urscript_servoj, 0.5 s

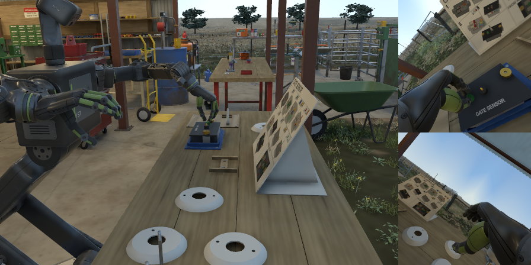R joints 56 140 -68 135 -136 -20 -120, 329 -400 245, 67 19 -71, 69 19 70, 70, tips 15 5 125, 21 89 126, 4 89 125, -12 90 122, -27 91 108. L joints 79 74 -76 118 61 -67 49, 481 317 79, 3 -1 -100, -100 0 -3, 7, tips 15 -35 124, 24 -56 126, 6 -58 126, -10 -40 66, -21 -39 60. Torso joints 309. Base. Camera 640 -1142 460, -13 95 -29, 99 12 -3
servoj([0.9813, 2.4437, -1.1838, 2.3562, -2.3765, -0.3516, -2.0958]) # right
rq_move(70) # right
set_thumb([0.015, 0.005, 0.125]) # right
set_index([0.021, 0.089, 0.126]) # right
set_middle([0.004, 0.089, 0.125]) # right
set_ring([-0.012, 0.090, 0.122]) # right
set_little([-0.027, 0.091, 0.108]) # right
servoj([1.3800, 1.2917, -1.3253, 2.0552, 1.0687, -1.1633, 0.8466]) # left
rq_move(236) # left
set_thumb([0.015, -0.035, 0.124]) # left
set_index([0.024, -0.056, 0.126]) # left
set_middle([0.006, -0.058, 0.126]) # left
set_ring([-0.010, -0.040, 0.066]) # left
set_little([-0.021, -0.039, 0.060]) # left
set_torso([0.309])
set_base([0.000, 0.000, 0.0000])

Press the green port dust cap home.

rq_move(71) # right
set_thumb([0.015, 0.005, 0.124]) # right
set_little([-0.028, 0.092, 0.108]) # right
servoj([1.3652, 1.2984, -1.3293, 2.0595, 1.0528, -1.1420, 0.8550]) # left
rq_move(255) # left
set_thumb([0.015, -0.042, 0.125]) # left
set_index([0.024, -0.050, 0.126]) # left
set_middle([0.006, -0.051, 0.126]) # left
